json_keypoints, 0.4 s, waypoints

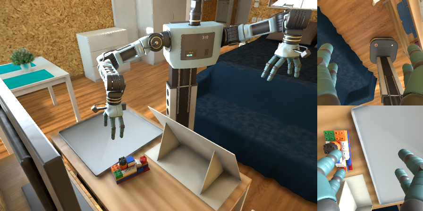R 428 -512 184, 4 -16 -99, -96 -28 0, 87, tips 18 -51 131, 19 52 131, -19 52 131, -19 -52 131. L 509 214 393, 0 0 -100, 0 -100 0, 112, tips 19 66 131, 19 -66 131, -19 -66 131, -19 66 131. Base. Camera 1164 -471 733, -83 19 -52, 23 97 -2
{"right": {"points": [423.4, -493.2, 302.9, 479.8, -496.9, 184.3, 377.1, -526.7, 184.6], "thumb": [18.4, -51.5, 131.3], "index": [18.6, 51.7, 131.0], "middle": [-18.6, 51.9, 131.0], "ring": [-18.6, -52.0, 131.1]}, "left": {"points": [508.8, 214.3, 512.9, 508.6, 148.5, 392.8, 508.5, 280.2, 392.9], "thumb": [18.6, 66.1, 131.0], "index": [18.6, -66.1, 131.0], "middle": [-18.6, -66.1, 131.0], "ring": [-18.6, 66.1, 131.0]}, "base": [0.0, 0.0, 0.000]}

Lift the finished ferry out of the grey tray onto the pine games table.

{"done": true}
